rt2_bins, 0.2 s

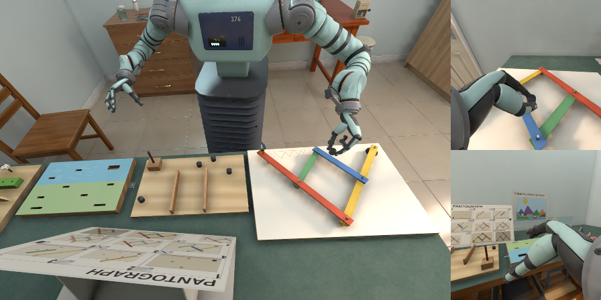R 358 -327 958, 61 55 -57, 79 -50 37, 81, tips 13 -10 103, 18 89 104, 3 90 105. L 442 367 894, 43 -48 -77, -74 -67 0, 6, tips 13 -26 104, 13 -51 105, 5 -38 53. Base. Camera 887 139 1380, -64 -15 -75, -16 99 -7

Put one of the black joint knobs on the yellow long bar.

0 128 128 128 128 128 128 0 128 128 128 128 128 128 128 128 128 112 161 128 129 128 144 255 128 128 128 128 128 128 128 128 128 128 128 128
